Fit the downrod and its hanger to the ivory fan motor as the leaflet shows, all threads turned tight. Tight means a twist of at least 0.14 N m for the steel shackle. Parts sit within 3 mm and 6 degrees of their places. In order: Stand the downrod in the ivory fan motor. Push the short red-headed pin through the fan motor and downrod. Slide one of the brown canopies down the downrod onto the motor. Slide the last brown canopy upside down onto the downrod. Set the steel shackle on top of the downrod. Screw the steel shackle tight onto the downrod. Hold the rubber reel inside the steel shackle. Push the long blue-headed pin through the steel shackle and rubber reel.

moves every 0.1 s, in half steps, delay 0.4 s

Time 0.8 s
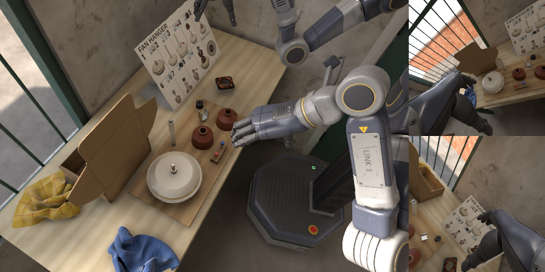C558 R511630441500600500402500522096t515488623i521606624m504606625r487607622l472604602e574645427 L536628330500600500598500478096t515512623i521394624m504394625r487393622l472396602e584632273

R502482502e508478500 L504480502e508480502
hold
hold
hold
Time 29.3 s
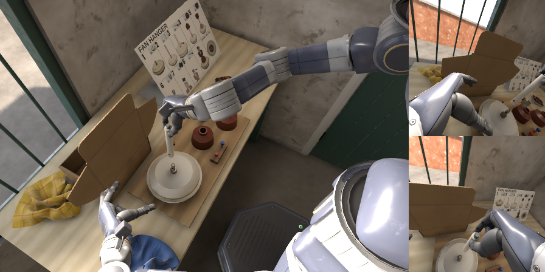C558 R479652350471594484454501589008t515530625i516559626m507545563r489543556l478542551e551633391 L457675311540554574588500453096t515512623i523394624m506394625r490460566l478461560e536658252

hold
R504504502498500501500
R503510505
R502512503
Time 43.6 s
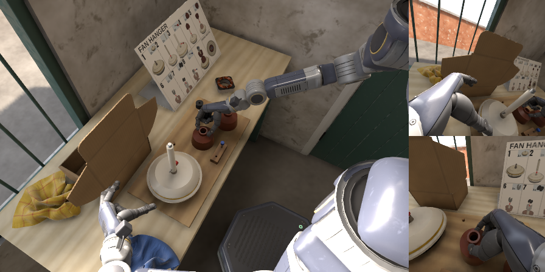C558 R504709388466579449417500555018t515522624i515566625m507544571r490540563l479539558e619647407 L457675311540555574588500453096t515512623i523394624m506394625r490460566l478461560e535658252

R502422499t501509498i501492498m500500497l500500498
R499402496t501508498m500500497r500501497l500501498e508488511
R494390485t501509498i502490498m500500497l500501498
R485384471500498500500t501511498i502489497r500501498l500501498
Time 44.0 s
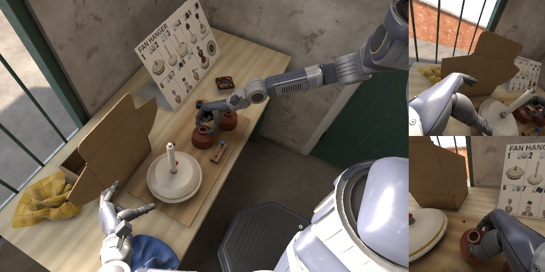C558 R504703388466579449417500555017t515523624i515566625m507544568r490540560l479539555e620646406 L457675311540555574588500453096t515512623i523394624m506394625r490460566l478461560e535658252

R480384460t501513498i502487497m500501498r500501498e460498516
R475388454500496500500t502515497i502486496l500501499
R473390451t502517496i502485495r499501499
R473390448r499502499e418480530
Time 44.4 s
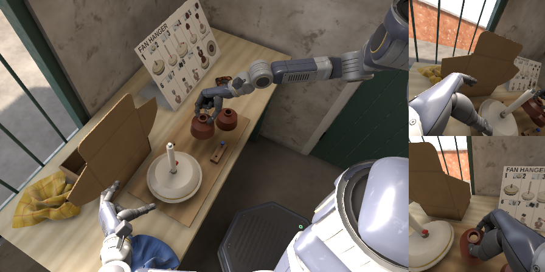C558 R502680385466579449417500555018t515522624i515566625m507544564r490541558l479540552e620645408 L457675311540555574588500453096t515512623i523394624m506394625r490460566l478461560e536658252

R473392448500498500500e407466538
R470400443498496501500t501516496e397458530
R459428424498496501500e390462513
R452458407e387470491
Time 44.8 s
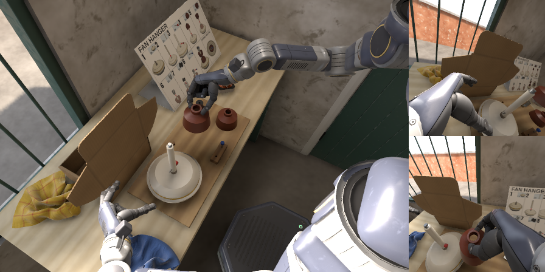C558 R496656374467579448416500554018t515523624i515566625m507545563r490542556l478541551e605643413 L457675311540555574588500453096t515512623i523394624m506394625r490460566l478461560e535658252

R453484408e401480476
R460498421500498500500
R473508443
R485512464
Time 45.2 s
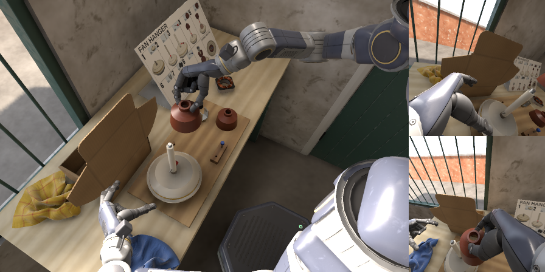C558 R487640359469579447414500552018t515523624i515566625m507545563r490543556l478542551e581635416 L457675311540555574588500453096t515512623i523394624m506394625r490460566l478461560e536658252

R494508485
hold
hold
Rt501514497i502487497
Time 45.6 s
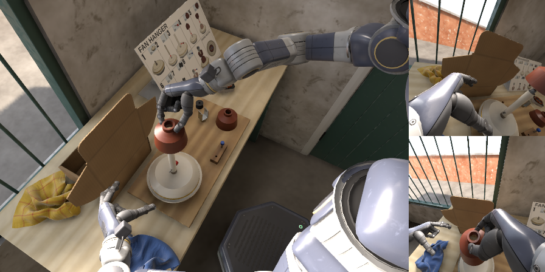C558 R481640346469579447414501551018t515523624i515566625m507545563r490543556l478542551e570633412 L457675311540554574588500453096t515512623i523394624m506394625r490460566l478461560e536658252

R503502501t500507499i501493499
R504518502502500503500
R505536504m500500501r500500501
R505552504e527522496
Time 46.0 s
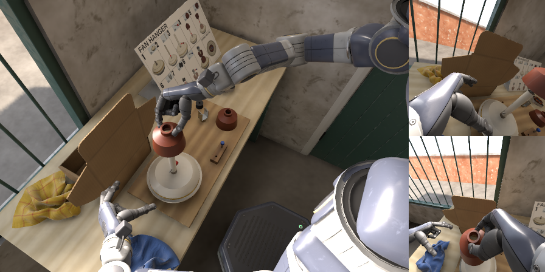C558 R480641345469579447414501551018t515523624i515566625m507545563r490543556l478542551e569634410 L457675311540555574588500453096t515512623i523394624m506394625r490460566l478461560e536658252

R502562503503500501500e528522495
R503562501e528524491
R503554501e525522490
R503544501
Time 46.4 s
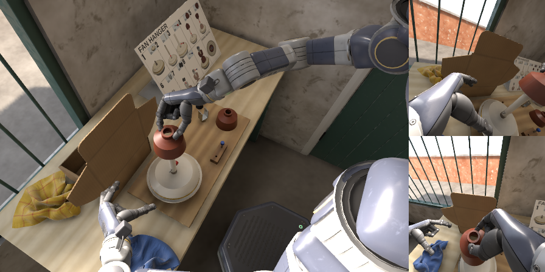C558 R480647345468579448414499551018t515523624i515567626m507545563r490543556l478542551e571636410 L457675311540554574588500453096t515512623i523394624m506394625r490460566l478461560e536658252

R503538501
R503544501
R504558499
R503566501e522520487
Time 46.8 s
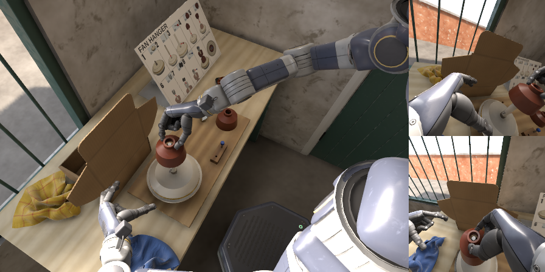C558 R480660345468580449414498551018t515523624i515567626m507545564r490543557l478542551e577641408 L457675311540555574588500453096t515512623i523394624m506394625r490460566l478461560e536658252

R503570501e521516488
R503566501e519516485
R503558501e516516484
R503544501l501500501e511512488
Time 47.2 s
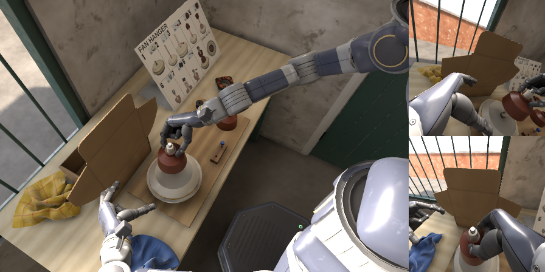C558 R480671345468580449414498551018t515523624i515567626m507545564r490543557l478542551e582646404 L457675311540555574588500453096t515512623i523394624m506394625r490460566l478461560e536658252

R503530501e507506493
R503516501r500499500
hold
hold
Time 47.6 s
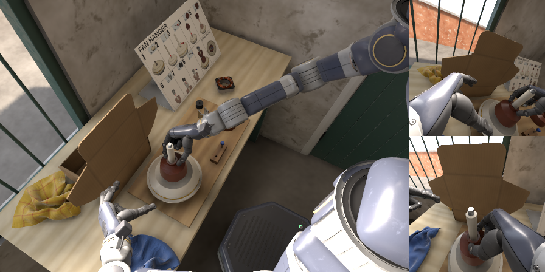C558 R480687345468580449414498551018t515523624i515567626m507545564r490543557l478541551e586650401 L457675311540554574588500453096t515512623i523394624m506394625r490460566l478461560e536658252

Rt501506499i501494499
Rt500502500i500498500
Rt500499500i500501500
Rt500498500i500502500
Rt500497500i500503500
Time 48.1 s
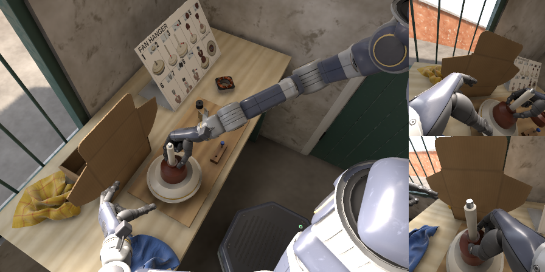C558 R480689346468580449414498551019t515522625i515567626m507545564r490542557l479541552e587650400 L457675311540554574588500453096t515512623i523394624m506394625r490460566l478461560e536658252

R504496502t500496500i500504500
R512482514t500489500i500513500m500499504r500498503l500499502
R521468530i500513500m499500506r500497504l501497503
R532462546505502497500t500494500m499500506r500499506l501498505
R544462560510504490500m500500506l500499504e524476542
R555472572517506483500m500499504r500501503e522470546
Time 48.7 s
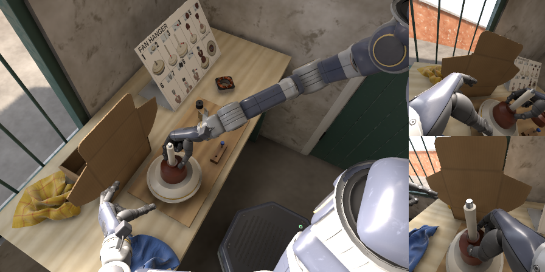C558 R480688346468580449414498551025t515518625i515572626m507545564r490542557l479541552e587650400 L457675311540554574588500453096t515512623i523394624m506394625r490460566l478461560e536658252

R563484580526510477500m500499503r500500502l500500502e520470542
R565492584531512474500r500500502e516472537
R565496584532514473500r500500502e511470534
R567502585532514473500l500500501e510470532
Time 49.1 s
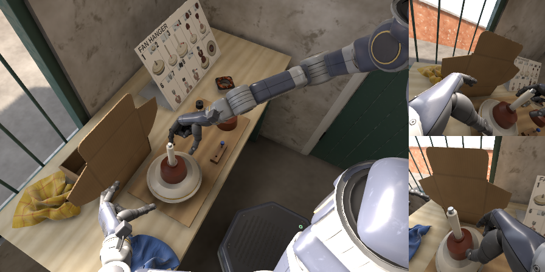C558 R488680357471584454415499553038t515510625i515583626m506544572r490540563l479539557e593647406 L457675311540554574588500453096t515512623i523394624m506394625r490460566l478461560e536658252

R567510585532514473500e511474526
R565518584531514471500e510476522
R564524582531514471500e509478520
R564530582532512473500l501500500e510480518
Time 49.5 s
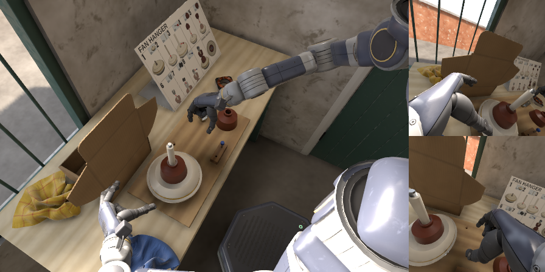C558 R504680379486597480422502562038t515510625i515583626m506543574r490540566l478539559e598640416 L457675311540554574588500453096t515512623i523394624m506394625r490460566l478461560e536658252

R561532577531512474500e507482514
R549538563526510477500
R536546545519508485500
R523548526511504492500
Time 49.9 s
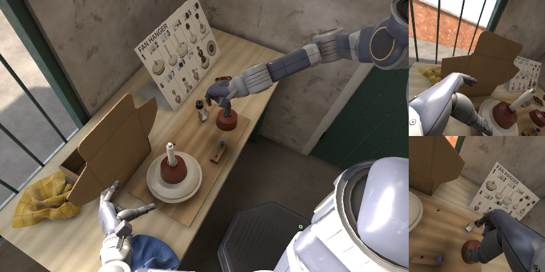C558 R517684396504600500428503570038t515510625i515583626m506543574r490540566l478539560e601636420 L457675311540555574588500453096t515512623i523394624m506394625r490460566l478461560e536658252

R508542509505502497500
R503524501
hold
hold
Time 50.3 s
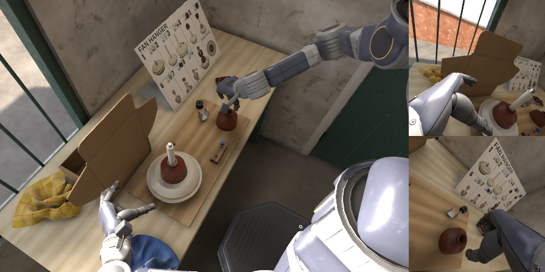C558 R527693409518597516433500575038t515510625i515583626m506543574r490540566l479539560e603634422 L457675311540555574588500453096t515512623i523394624m506394625r490460566l478461560e536658252

hold
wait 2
R499498498
hold
hold
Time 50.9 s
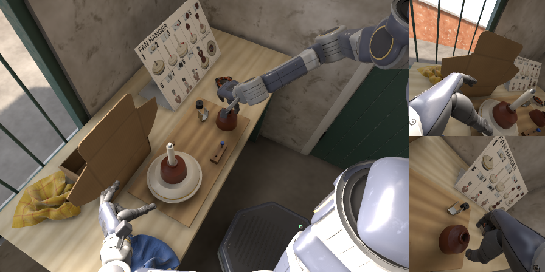C558 R528698409519597517434500575038t515510625i515583626m506543574r490540566l479539560e603636420 L457675311540555574588500453096t515512623i523394624m506394625r490460566l478461560e536658252

hold
Rt500504500i500497500
R503502501
R503514501t500504500
R503528501t500504500i500495500
R503534501e497506495
R502532499t500504500i500494500e495504496
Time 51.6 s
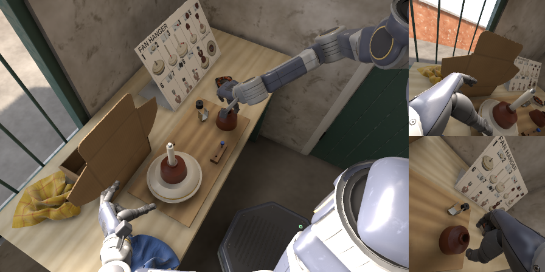C558 R528698409519597517434500575034t515513625i515581626m506543574r490540566l479539560e603636420 L457675311540555574588500453096t515512623i523394624m506394625r490460566l478461560e536658252

R502528499t500504500i500493500e495506493
R502524499t500504500i500493500e498508494
R503514498t500505500i500492500e498504497
Rt500505500i500492500
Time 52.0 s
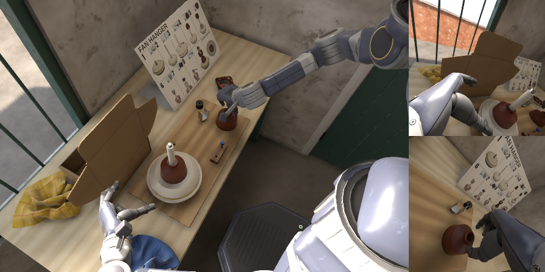C558 R528705409519597517434500575028t515517625i515576626m506543574r490540566l479539560e603637419 L457675311540555574588500453096t515512623i523394624m506394625r490460566l478461560e536658252

R503500501t500505500i501492500
Rt500501499i500496499
Rt500507498i501491497m500500499r500500499l500500499
Rt501514497i502486496m500500497r500500497l500500497
